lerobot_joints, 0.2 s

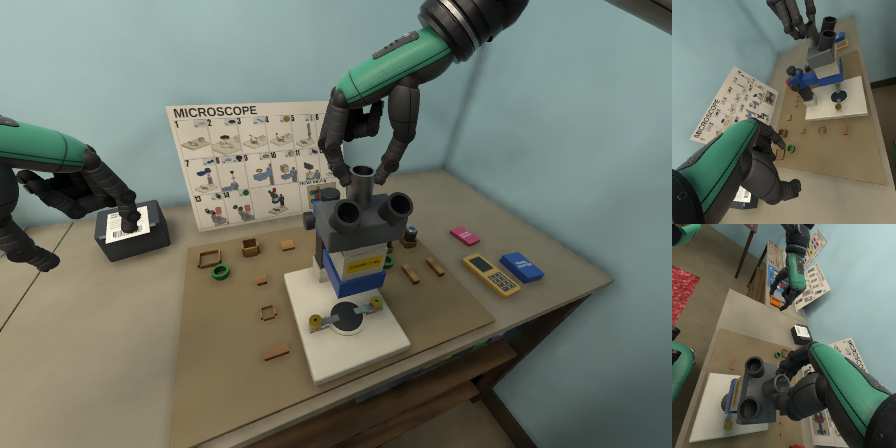R joints 134 61 -89 112 125 -74 -16, 432 -124 313, 3 -1 -100, 32 95 0, 22, tips 14 28 124, 24 66 125, 7 64 125, -10 40 60, -20 39 54. L joints 128 72 -87 125 108 -71 8, 430 162 262, 0 1 -100, -66 75 0, 34, tips 15 -13 124, 15 -80 126, 6 -44 74, -10 -40 66, -21 -39 59. Torso joints 183. Base. Head -14 26. Camera 182 -23 441, 76 -22 -61, -24 -97 5
{"right_j1.pos": 133.6, "right_j2.pos": 60.7, "right_j3.pos": -89.3, "right_j4.pos": 111.5, "right_j5.pos": 124.6, "right_j6.pos": -73.9, "right_j7.pos": -16.2, "right_grip.pos": 23, "right_thumb_x.pos": 14.2, "right_thumb_y.pos": 28.2, "right_thumb_z.pos": 124.2, "right_index_x.pos": 24.3, "right_index_y.pos": 65.9, "right_index_z.pos": 125.3, "right_middle_x.pos": 6.5, "right_middle_y.pos": 64.4, "right_middle_z.pos": 125.0, "right_ring_x.pos": -9.5, "right_ring_y.pos": 40.5, "right_ring_z.pos": 59.8, "right_little_x.pos": -20.4, "right_little_y.pos": 39.0, "right_little_z.pos": 54.3, "left_j1.pos": 127.5, "left_j2.pos": 72.2, "left_j3.pos": -87.1, "left_j4.pos": 124.5, "left_j5.pos": 107.6, "left_j6.pos": -71.2, "left_j7.pos": 7.5, "left_grip.pos": 36, "left_thumb_x.pos": 15.3, "left_thumb_y.pos": -12.9, "left_thumb_z.pos": 124.1, "left_index_x.pos": 14.8, "left_index_y.pos": -80.5, "left_index_z.pos": 125.6, "left_middle_x.pos": 6.1, "left_middle_y.pos": -43.7, "left_middle_z.pos": 74.1, "left_ring_x.pos": -10.1, "left_ring_y.pos": -40.1, "left_ring_z.pos": 66.1, "left_little_x.pos": -21.1, "left_little_y.pos": -39.1, "left_little_z.pos": 59.3, "t1.pos": 182.9, "forward.pos": 0.0, "left.pos": 0.0, "turn_left.pos": 0.0, "pan.pos": -14.3, "tilt.pos": 25.9}

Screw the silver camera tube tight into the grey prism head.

{"right_j1.pos": 142.3, "right_j2.pos": 62.6, "right_j3.pos": -94.4, "right_j4.pos": 120.5, "right_j5.pos": 110.3, "right_j6.pos": -71.1, "right_j7.pos": 17.4, "right_grip.pos": 7, "right_thumb_x.pos": 17.2, "right_thumb_y.pos": 44.3, "right_thumb_z.pos": 119.2, "right_index_x.pos": 22.8, "right_index_y.pos": 57.6, "right_index_z.pos": 123.1, "right_middle_x.pos": 5.5, "right_middle_y.pos": 57.4, "right_middle_z.pos": 122.7, "right_ring_x.pos": -9.6, "right_ring_y.pos": 41.0, "right_ring_z.pos": 58.1, "right_little_x.pos": -20.5, "right_little_y.pos": 38.9, "right_little_z.pos": 53.0, "left_j1.pos": 127.7, "left_j2.pos": 72.3, "left_j3.pos": -87.0, "left_j4.pos": 124.6, "left_j5.pos": 107.7, "left_j6.pos": -71.3, "left_j7.pos": 7.5, "left_grip.pos": 36, "left_thumb_x.pos": 15.4, "left_thumb_y.pos": -12.8, "left_thumb_z.pos": 124.1, "left_index_x.pos": 14.8, "left_index_y.pos": -80.6, "left_index_z.pos": 125.6, "left_middle_x.pos": 6.1, "left_middle_y.pos": -43.7, "left_middle_z.pos": 73.7, "left_ring_x.pos": -10.2, "left_ring_y.pos": -40.1, "left_ring_z.pos": 66.2, "left_little_x.pos": -20.8, "left_little_y.pos": -39.3, "left_little_z.pos": 58.9, "t1.pos": 182.2, "forward.pos": 0.0, "left.pos": 0.1, "turn_left.pos": 0.0, "pan.pos": -14.2, "tilt.pos": 25.9}
